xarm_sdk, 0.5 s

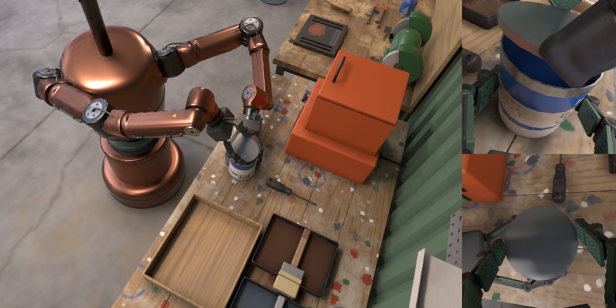R 629 389 146, 20 53 -83, 88 -47 -9, 102. L 631 389 49, 79 -43 -43, -47 -88 0, 98. Camera 1233 86 1097, -52 22 -83, 32 95 5
right.set_servo_cartesian([628.7, 388.9, 145.9, -173.6, -33.9, 58.1])
right.set_gripper_position(629)
left.set_servo_cartesian([630.9, 388.5, 49.3, 179.8, -64.3, -28.2])
left.set_gripper_position(606)

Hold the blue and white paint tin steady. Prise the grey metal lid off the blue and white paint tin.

right.set_servo_cartesian([628.9, 389.6, 169.6, -176.4, -34.1, 59.7])
right.set_gripper_position(542)
left.set_servo_cartesian([630.4, 388.5, 44.7, 180.2, -63.9, -28.5])
left.set_gripper_position(845)
